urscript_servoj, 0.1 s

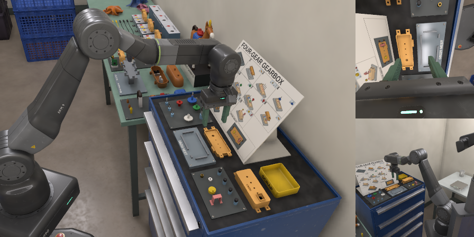R joints -41 46 51 0 83 94, 576 362 132, 0 0 -100, -80 -60 0, 61. Torso joints 499. Base. Camera 658 -455 771, -20 76 -62, 95 29 6
servoj([-0.7154, 0.8053, 0.8971, -0.0015, 1.4423, 1.6456])
rq_move(113)
set_torso([0.499])
set_base([0.000, 0.000, 0.0000])

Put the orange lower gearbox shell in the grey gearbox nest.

servoj([-0.7312, 0.8742, 0.8422, 0.0019, 1.4215, 1.6838])
rq_move(112)
